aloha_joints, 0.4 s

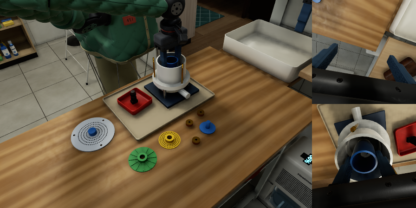R joints -45 134 58 130 -65 73 77, 560 -158 137, -1 1 -100, -10 -100 -1, 50. L joints 119 21 -102 71 116 -98 49, 885 55 321, 0 0 -100, 0 100 0, 110. Torso joints 475. Camera 1071 -658 604, -56 46 -69, 67 75 -5
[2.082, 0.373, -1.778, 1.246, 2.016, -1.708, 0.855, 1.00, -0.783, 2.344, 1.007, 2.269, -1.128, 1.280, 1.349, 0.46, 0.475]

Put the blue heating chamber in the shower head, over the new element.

[2.083, 0.373, -1.777, 1.246, 2.017, -1.708, 0.855, 1.00, -0.798, 2.344, 0.998, 2.279, -1.152, 1.264, 1.360, 0.38, 0.475]
